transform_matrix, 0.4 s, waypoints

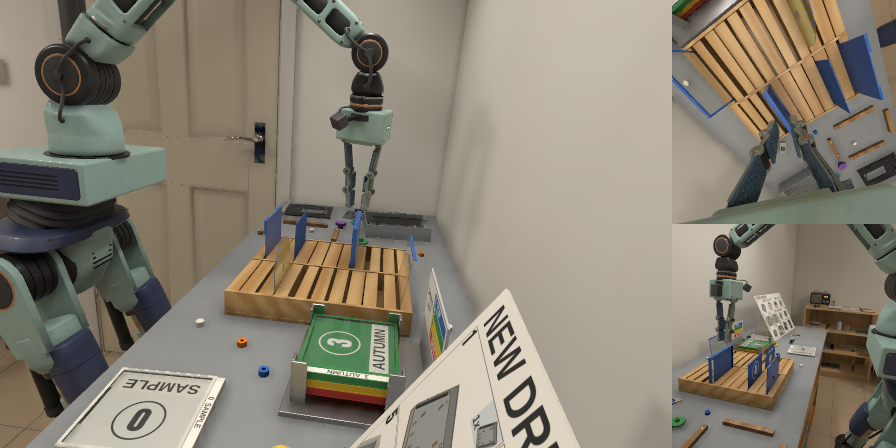R 573 81 984, -1 11 -99, -96 26 4, 21. Base. Camera 628 -742 1178, -11 95 -29, 99 14 7
matrix: -0.267 -0.964 -0.008 0.573 -0.958 0.264 0.111 0.081 -0.105 0.037 -0.994 0.984; gripper: 0.021
base: 0.000 0.000 0.000

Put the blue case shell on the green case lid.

matrix: 0.013 -1.000 -0.003 0.575 -1.000 -0.014 0.005 0.098 -0.005 0.003 -1.000 0.977
